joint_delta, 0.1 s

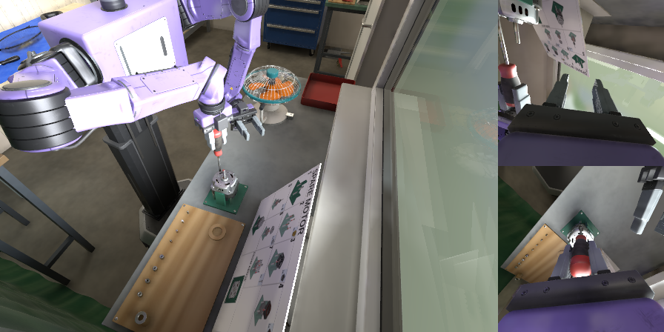R joints 111 35 70 121 -52 -89 131, 387 -70 227, 0 0 -100, 40 92 0, 30. L joints 112 -6 8 128 -70 122 -54, 444 68 174, 80 -60 -6, 60 80 -1, 46. Torso joints 827. Base. Camera 721 -513 755, -29 58 -76, 89 46 1

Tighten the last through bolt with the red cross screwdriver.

R489500516498504478401470 L500500500500500500499500 B500500500
